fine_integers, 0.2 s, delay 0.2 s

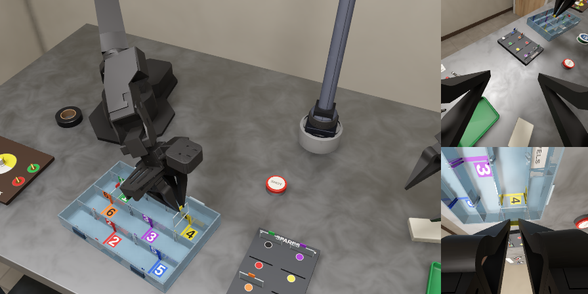R 349 -215 89, 11 42 -90, -96 27 0, 11. L 281 190 174, 44 -62 -64, -81 -58 0, 66. Camera 796 23 728, -67 -23 -70, -31 95 -1
34923,-21520,8884,-16657,22018,3859,1091,28129,18955,17377,22597,-11587,10527,6600

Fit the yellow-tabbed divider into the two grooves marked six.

34856,-22656,9858,-16670,21955,3774,654,28129,18953,17375,22601,-11589,10531,6600
